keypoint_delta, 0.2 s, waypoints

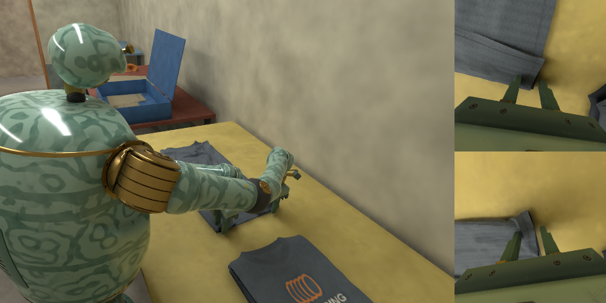R 186 701 945, -6 99 9, 53 11 -84, 39. L 5 704 827, -7 99 9, 52 11 -84, 37. Base. Camera 726, 2 45 89, 100 -4 0

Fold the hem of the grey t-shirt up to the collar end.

R500509500501499499501499499 L500507500501499500501500500 B500500500
